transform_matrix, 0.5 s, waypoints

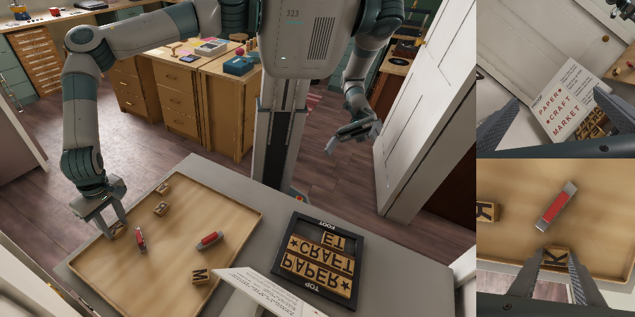R 543 -576 875, 0 -1 -100, 87 -49 0, 44. L 360 127 1059, 83 -54 15, -32 -67 -67, 128. Base. Camera 968 -223 1530, -75 1 -66, 0 100 2
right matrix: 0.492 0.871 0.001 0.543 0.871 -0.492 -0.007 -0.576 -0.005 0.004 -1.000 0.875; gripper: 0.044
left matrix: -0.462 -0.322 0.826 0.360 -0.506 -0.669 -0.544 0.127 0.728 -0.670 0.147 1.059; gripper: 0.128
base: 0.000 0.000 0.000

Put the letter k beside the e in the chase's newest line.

right matrix: 0.492 0.871 0.001 0.543 0.871 -0.492 -0.006 -0.551 -0.005 0.004 -1.000 0.914; gripper: 0.034
left matrix: -0.462 -0.322 0.826 0.360 -0.506 -0.670 -0.544 0.127 0.729 -0.669 0.147 1.059
